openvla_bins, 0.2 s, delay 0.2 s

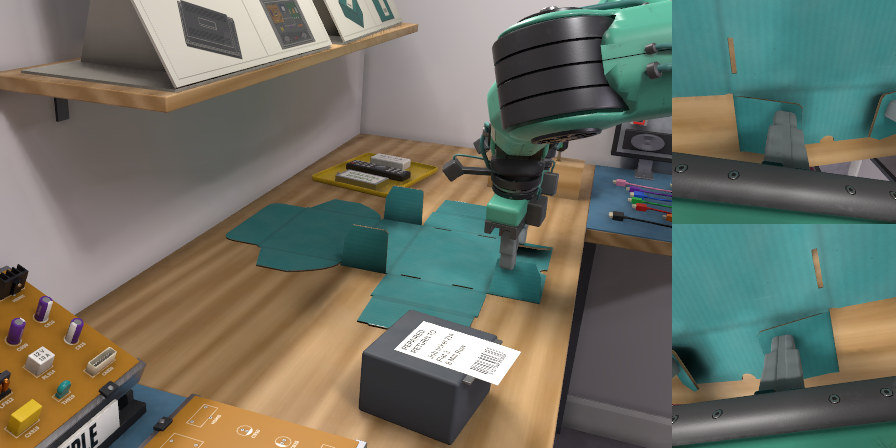R 311 20 1208, -12 98 18, 42 -12 90, 0. L 260 54 1082, 4 85 52, 49 -47 73, 0. Base. Camera 468, 5 -93 -36

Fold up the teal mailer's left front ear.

129 115 123 128 180 141 150 108 121 131 126 172 154 93 128 128 128
